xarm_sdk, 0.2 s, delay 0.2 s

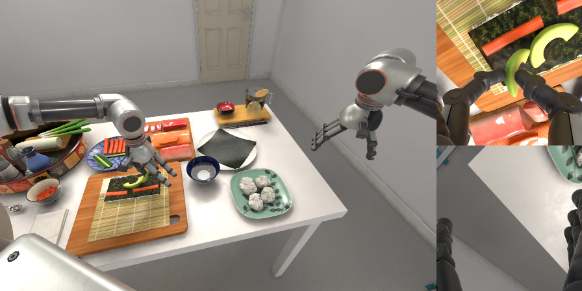R 654 -147 225, 0 0 -100, 0 100 0, 126, tips 0 -75 145, 23 74 147, 0 74 147, -23 74 147. L 443 430 85, 0 2 -100, -4 100 2, 8, tips 0 15 145, 23 -98 133, 0 -11 146, -23 -94 137. Camera 127 31 623, 68 28 -68, 38 -93 0
right.set_servo_cartesian([653.9, -147.5, 224.6, 180.0, 0.0, 180.0])
right.set_gripper_position(850)
right.move_thumb(0.0, -75.3, 145.1)
right.move_index(23.0, 73.6, 146.7)
right.move_middle(0.0, 73.6, 146.7)
right.move_ring(-23.0, 73.6, 146.7)
left.set_servo_cartesian([443.1, 429.7, 85.2, 179.0, -0.1, -177.7])
left.set_gripper_position(55)
left.move_thumb(0.0, 15.0, 144.9)
left.move_index(23.0, -98.3, 133.0)
left.move_middle(0.0, -10.8, 146.1)
left.move_ring(-23.0, -93.7, 136.6)

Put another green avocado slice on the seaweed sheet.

right.set_servo_cartesian([654.0, -147.3, 224.6, 180.0, 0.0, 180.0])
left.set_servo_cartesian([450.5, 423.4, 67.7, 179.0, -0.1, -178.1])
left.set_gripper_position(28)
left.move_thumb(0.0, 14.1, 144.4)
left.move_index(23.0, -98.3, 132.2)
left.move_middle(0.0, -8.6, 145.3)
left.move_ring(-23.0, -97.4, 133.5)
